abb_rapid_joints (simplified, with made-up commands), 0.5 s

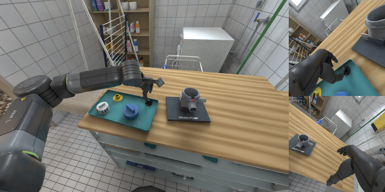R joints 8 129 35 109 117 -73 38, 413 -290 351, 0 0 -100, 100 0 0, 96, tips 15 -12 123, 21 106 124, 4 106 125, -13 107 122, -28 104 102. L joints 94 45 -83 111 55 -75 62, 545 141 73, 3 -1 -100, -99 13 -3, 27, tips 15 -18 125, 15 -75 126, 6 -44 74, -10 -40 66, -21 -39 60. Torso joints 198. Base. Head 17 36. Camera 146 25 466, 68 24 -70, 29 -96 -4
T_ROB_R: MoveAbsJ [7.8,128.8,35.1,108.8,116.7,-73.1,38.3], v10, fine, tool0;
T_ROB_R: g_MoveTo 96.0;
T_ROB_R: Set_thumb [14.9,-12.0,123.1];
T_ROB_R: Set_index [21.1,105.6,124.2];
T_ROB_R: Set_middle [3.9,106.3,125.3];
T_ROB_R: Set_ring [-12.5,106.7,121.6];
T_ROB_R: Set_little [-28.2,104.3,102.2];
T_ROB_L: MoveAbsJ [94.2,44.7,-82.6,111.1,55.5,-75.3,61.8], v10, fine, tool0;
T_ROB_L: g_MoveTo 26.7;
T_ROB_L: Set_thumb [15.4,-18.0,124.5];
T_ROB_L: Set_index [15.4,-75.3,125.6];
T_ROB_L: Set_middle [6.3,-43.9,73.8];
T_ROB_L: Set_ring [-9.8,-40.2,66.4];
T_ROB_L: Set_little [-21.5,-39.2,60.0];
Set_torso [198.4];
Set_base [0.0,0.0,0.0];
Set_head [16.9,36.4];

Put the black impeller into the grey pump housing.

T_ROB_L: MoveAbsJ [91.3,44.2,-83.9,111.1,51.4,-73.8,63.1], v50, fine, tool0;
T_ROB_L: g_MoveTo 17.0;
T_ROB_L: Set_thumb [15.4,-24.9,124.5];
T_ROB_L: Set_index [15.5,-67.9,125.6];
T_ROB_L: Set_middle [6.3,-43.9,74.6];
T_ROB_L: Set_ring [-9.8,-40.2,66.5];
T_ROB_L: Set_little [-20.9,-39.2,59.8];
Set_base [-0.2,0.0,0.0];
